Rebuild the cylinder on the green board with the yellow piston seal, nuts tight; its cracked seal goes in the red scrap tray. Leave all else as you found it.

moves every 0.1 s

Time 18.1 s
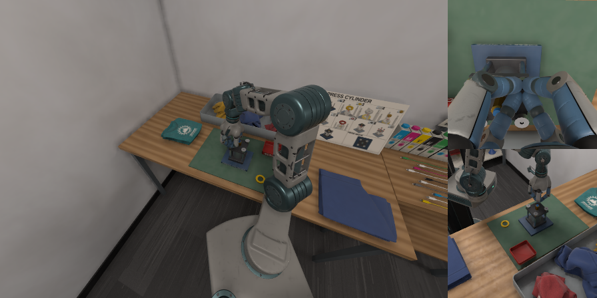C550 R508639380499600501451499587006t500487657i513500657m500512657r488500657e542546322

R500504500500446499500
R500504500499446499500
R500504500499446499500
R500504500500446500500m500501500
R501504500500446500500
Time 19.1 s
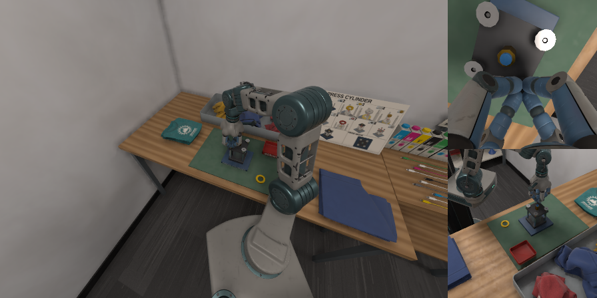C550 R508639380500600500437500422006t500487657i512500658m500512657r487500658e543548323

R500504500500450500500
R500504500500468500500t500501500
R500504500500487500500
hold
hold
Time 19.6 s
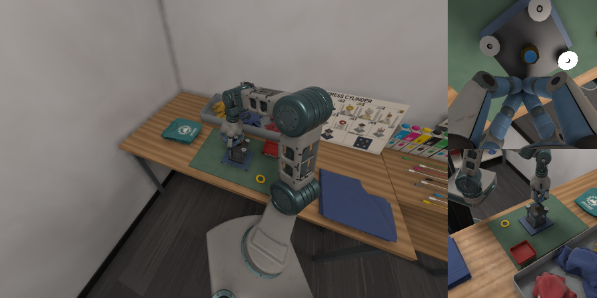C550 R508639380500600500480500402006t500487657i512500658m500512657r487500658e544548323

R500499500i499500499
R500494500500503500500r501500499
R500493500500521500500
R501496500500541500500i499500500r501500500
R500500500500550500500i500500501r500500501
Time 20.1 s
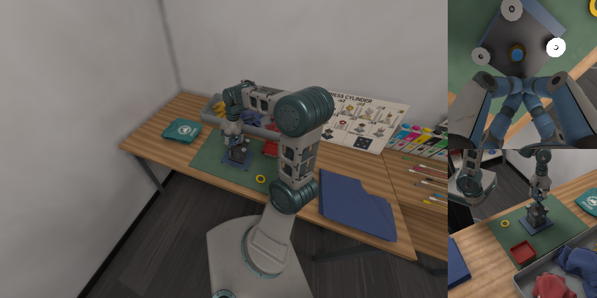C550 R508637380500600500444500417007t500487657i513500657m500513658r487500658e544547322

R500501500500552500500r500500501e501501501
R500500500500553500500m500499500r500500499
R501500500500553500500i500500499r500500499
R499500500500553500500
R499500500500553501500
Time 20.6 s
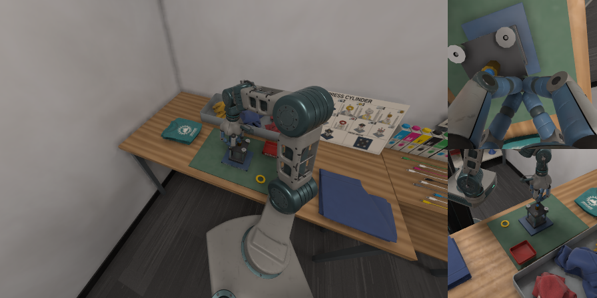C550 R508637380500600501400500500006t500487657i513500657m500513658r487500657e543547322

R500500500500553501500
R501500500499553500500
R500500500499553500500
R500500500500553500500
R500500500500552500500
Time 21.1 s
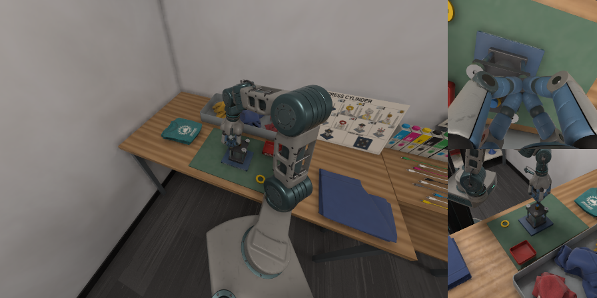C550 R508637380500600500445500583006t500487657i513500657m500513658r487500657e542546321

R500500500500552500500
R500500500500553500500
R500500500500553500500
R500500500500553501500
R500500500500553501500e500500499
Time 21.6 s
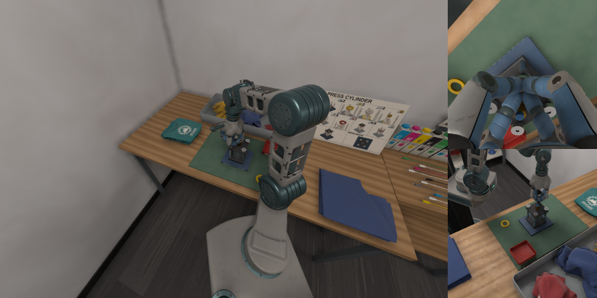C550 R508637380500600500538500592006t500487657i513500657m500513658r487500657e540545320

R500500500500553500500
R500500500500552500500
R499500500500552500500
R500500500500553500500
R501500500500553500500
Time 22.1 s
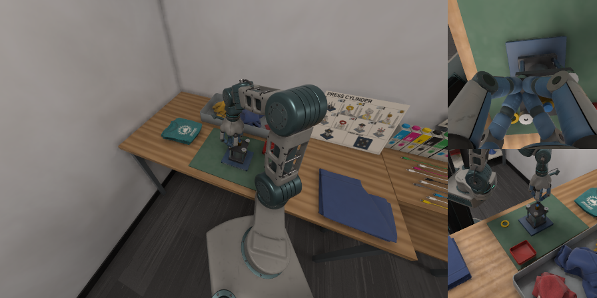C550 R508637380500600500598500520006t500487657i513500657m500513658r487500657e538545320

R500500500500553500500
R500500500500553500500e497499499
R500501500500549500500
R501505500500531500500
R499509500500508500500
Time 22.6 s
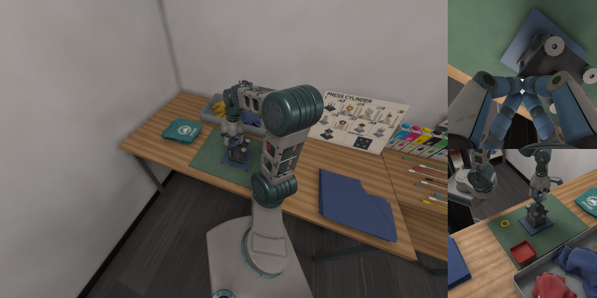C550 R508638380500600500585500447006t500487657i513500657m500513658r487500657e535545319

R500507500500480500500
R500504500500458500500
R500504500500448500500
R500504500500446500500
R500504500500446500500r501500500
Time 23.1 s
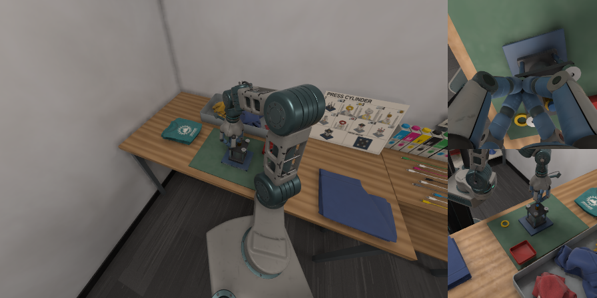C550 R508639380500600501598500522006t500487657i513500657m500512657r487500657e537545320

R500504500500446500500
R500504500500446500500
R500504500499446500500
R500504500499446500500
R500504500500446500500m500501500
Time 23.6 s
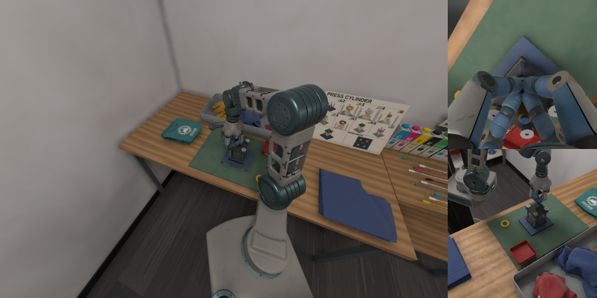C550 R508639380500600500536500593006t500487657i513500657m500512658r487500657e539546321

R500504500500445500500t500501500
R500504500500445499500
R500504500500446499500
R501504500500446500500e506503504
R501504500499446500500r501500500e506504504
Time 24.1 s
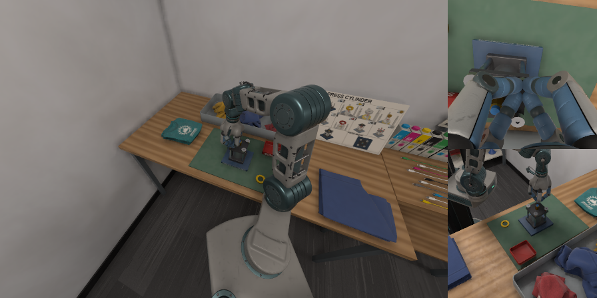C550 R508639380500600501443499582006t500488657i513500657m500513657r487500657e541546322

R501504500500446500500
R500504500500446500500i499500500
R500504500500446500500t500500501
R500504500500446499500i499500501m500499501
R500504500500446499500m500499500
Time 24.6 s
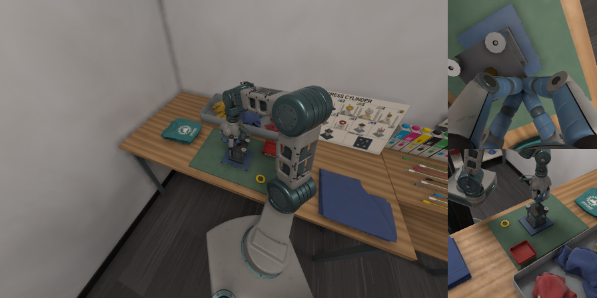C550 R508638380500600501400500508006t500488658i513500657m500513658r487500658e543547322

R500504500500446500500t500499500
R500505500500446500500t500499500
R500505501500446500500
R500505501500446499500
R500505501500446500500
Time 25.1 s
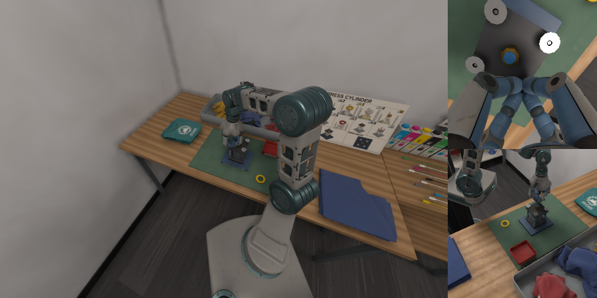C550 R508638380500600500445500416006t500488658i512500658m500513658r487500658e543548323

R500503500500450500500
R500498500500468500500t500499500i500500499
R500492500500487500500
R500492500
Rt500501500
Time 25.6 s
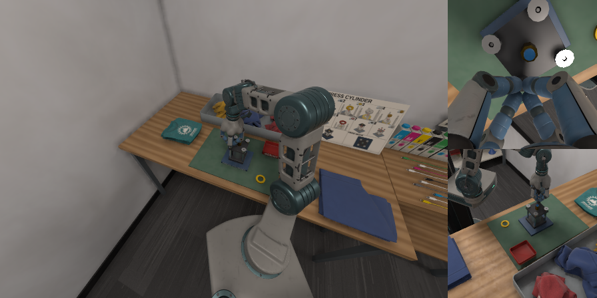C550 R508636380500600500481500402007t500487658i513500657m500513658r487500658e544548322

hold
hold
hold
R500500500500521500500t500488500i511500500m500512500r489500500
R500500500500543500500i512500500r488500500
R500500500500552500500
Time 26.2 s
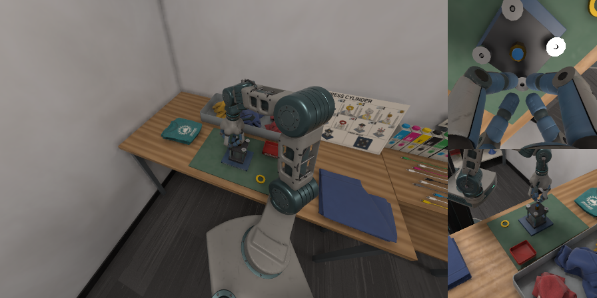C550 R508636380500600500444500417026t500477658i522500657m500522658r478500658e544547322

R500500500500553500500
R500500500500553500500m500502500e501501501
R500500500500553500500
R501500500500553500500
R500500500499553500500
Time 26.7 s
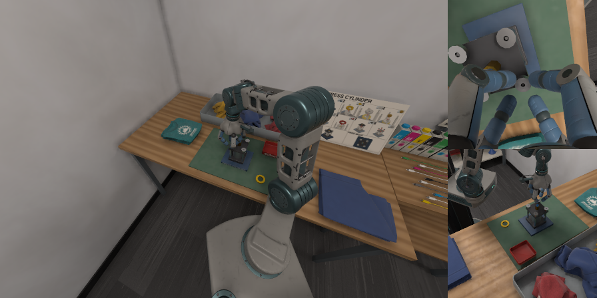C550 R508636380500600500400500501030t500475658i525500657m500525658r475500658e543547321

R499500500500552501500
R500500500500552501500
R500500500500553500500
R500500500499553500500
R500500500499553500500
